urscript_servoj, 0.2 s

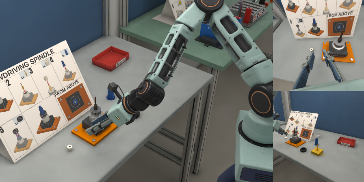R joints 43 54 67 127 -126 55 -68, 595 55 103, 70 -7 -71, -11 -99 -1, 36. Torso joints 382. Camera 259 983 977, 16 -79 -59, -97 -22 3
servoj([0.7472, 0.9389, 1.1617, 2.2228, -2.1982, 0.9578, -1.1954])
rq_move(189)
set_torso([0.382])

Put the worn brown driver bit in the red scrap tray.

servoj([0.8834, 0.8220, 1.2485, 2.2920, -2.0917, 0.9131, -1.2180])
set_torso([0.381])
